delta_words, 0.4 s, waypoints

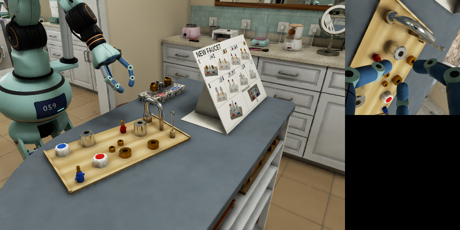R -163 296 800, 51 82 -26, 53 -54 -66, 34, tips 0 -25 147, 21 13 146, -21 12 146. Camera 1292, 0 45 89, 100 0 0

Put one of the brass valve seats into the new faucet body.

R left 2 down 27 near 31 tipaway 9 cw 25 tipright 5 close 1t500501499i500500500m500500500
